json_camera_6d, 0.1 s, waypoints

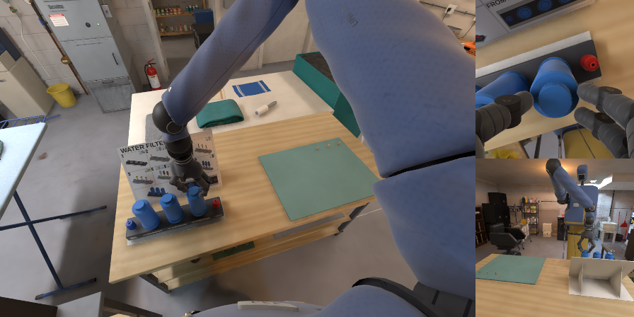R -177 123 793, 0 67 75, 99 7 -7, 48, tips 0 -36 176, 15 35 178, -15 35 178. Head -9 48. Camera 880, 0 -67 -74
{"arm": {"position": [-0.177, 0.123, 0.793], "rotation": [0.104, -0.742, 0.663, 0.995, 0.074, -0.072], "gripper": 0.048, "thumb": [0.000, -0.036, 0.176], "index": [0.015, 0.035, 0.178], "middle": [-0.015, 0.035, 0.178]}, "head": [-0.161, 0.835]}

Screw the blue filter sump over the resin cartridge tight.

{"arm": {"position": [-0.177, 0.123, 0.793], "rotation": [-0.488, -0.650, 0.582, 0.873, -0.366, 0.324], "gripper": 0.049, "thumb": [0.000, -0.036, 0.176], "index": [0.015, 0.035, 0.178], "middle": [-0.015, 0.035, 0.178]}, "head": [-0.150, 0.820]}
